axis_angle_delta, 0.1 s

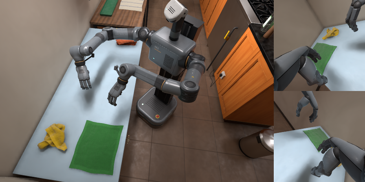R 609 -271 1019, 0 0 -100, 56 83 0, 62, tips 17 7 124, 27 86 124, 6 86 125, -16 86 121. L 559 -42 1022, 0 0 -100, -100 -9 0, 61, tips 16 -8 123, 27 -86 125, 6 -86 125, -16 -86 121. Base. Camera 823 370 1841, -41 -36 -84, -68 73 2

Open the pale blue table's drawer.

right position: -0.1 0.0 0.0; rotation: 0.51 -0.83 -0.24 0.1; gripper: 6.3; thumb: 0.0 0.0 0.0; index: 0.0 0.0 0.0; middle: 0.0 0.1 0.0; ring: 0.0 0.0 0.0
left position: 0.0 0.0 0.0; rotation: 0.80 -0.59 0.12 0.1; gripper: 6.2; thumb: 0.0 0.0 0.0; index: 0.0 0.0 0.0; middle: 0.0 0.0 0.0; ring: 0.0 0.0 0.0
base: 0.0 0.0 4.8
